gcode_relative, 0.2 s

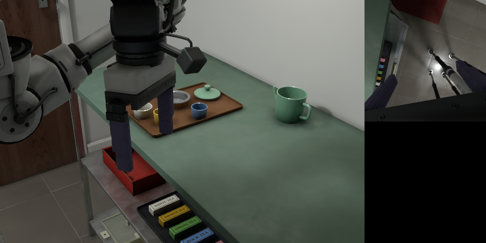R 343 -276 310, -4 -10 -99, -91 -40 8, 110. Base. Camera 51 -677 628, 58 65 -50, 75 -66 1

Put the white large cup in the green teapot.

M100 (base) 53.1 0.0 0.1
